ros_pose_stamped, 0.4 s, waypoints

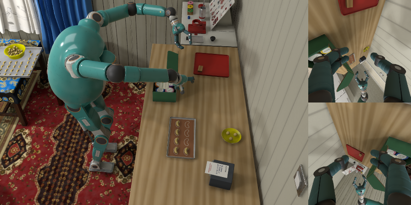R 636 -174 243, 41 55 -73, -85 -5 -52, 52, tips 0 -35 146, 12 34 147, -12 34 147. L 635 220 237, 47 -61 -64, 77 -7 63, 52, tips 0 35 146, 12 -34 147, -12 -34 147. Base. Camera 534 -1634 1573, -4 70 -71, 100 6 0
right_pose: {position: {x: 0.6357, y: -0.1742, z: 0.2433}, orientation: {x: -0.726, y: 0.580, z: 0.014, w: 0.369}}
right_gripper: {position: 0.0519}
right_thumb: {thumb_x: 0.0000, thumb_y: -0.0351, thumb_z: 0.1457}
right_index: {index_x: 0.0115, index_y: 0.0338, index_z: 0.1468}
right_middle: {middle_x: -0.0115, middle_y: 0.0338, middle_z: 0.1468}
left_pose: {position: {x: 0.6348, y: 0.2200, z: 0.2373}, orientation: {x: 0.731, y: 0.535, z: 0.008, w: 0.424}}
left_gripper: {position: 0.0519}
left_thumb: {thumb_x: 0.0000, thumb_y: 0.0352, thumb_z: 0.1456}
left_index: {index_x: 0.0115, index_y: -0.0337, index_z: 0.1467}
left_middle: {middle_x: -0.0115, middle_y: -0.0339, middle_z: 0.1467}
base: {forward: 0.0000, left: 0.0000, turn_left: 0.000}

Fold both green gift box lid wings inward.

right_pose: {position: {x: 0.6479, y: -0.1674, z: 0.2345}, orientation: {x: -0.713, y: 0.592, z: 0.002, w: 0.375}}
right_gripper: {position: 0.0522}
right_thumb: {thumb_x: 0.0000, thumb_y: -0.0354, thumb_z: 0.1458}
right_index: {index_x: 0.0115, index_y: 0.0344, index_z: 0.1467}
right_middle: {middle_x: -0.0115, middle_y: 0.0344, middle_z: 0.1467}
left_pose: {position: {x: 0.6442, y: 0.2238, z: 0.2312}, orientation: {x: 0.717, y: 0.593, z: -0.011, w: 0.367}}
left_index: {index_x: 0.0115, index_y: -0.0338, index_z: 0.1467}
left_middle: {middle_x: -0.0115, middle_y: -0.0336, middle_z: 0.1466}
base: {forward: 0.0001, left: 0.0001, turn_left: 0.000}
